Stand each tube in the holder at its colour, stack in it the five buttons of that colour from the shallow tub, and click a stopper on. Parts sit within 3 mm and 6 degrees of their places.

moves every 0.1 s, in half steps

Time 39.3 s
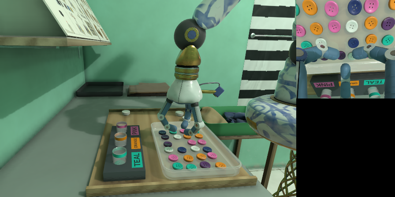C517 R523558366499600499453499412025t500480632i518510633m482510633e583437367

R553522531
R526528516502498499500
R509522506
hold
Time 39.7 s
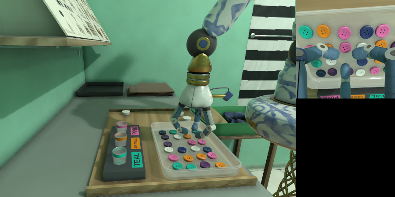C517 R533562372500600500454500411025t500480632i518510633m482510633e584436368

hold
hold
R499518498
R499536498
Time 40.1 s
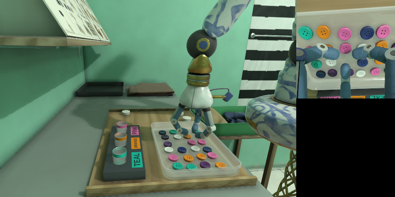C517 R533564372500600500454500411025t500480632i518510633m482510633e583437368

R500540500
R500530500
R500516500
hold
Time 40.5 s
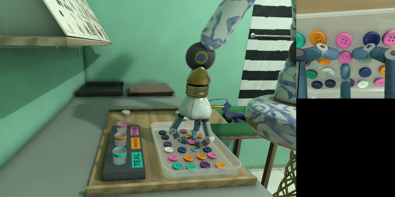C517 R533570371500600500454500411025t500480632i518510633m482510633e578440367

hold
hold
Rt500501501i497499500m503499500
Rt500503501i495497500m505498500
Rt500504500
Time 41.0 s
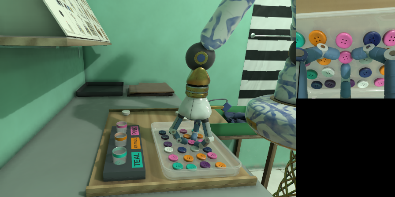C517 R533570371500600500454500411022t500481633i516509633m484509633e578440367

Rt500500499i499500500m501500500
Rt500501498i497498497m503498497
Rt500502498i495497496m505497496
hold
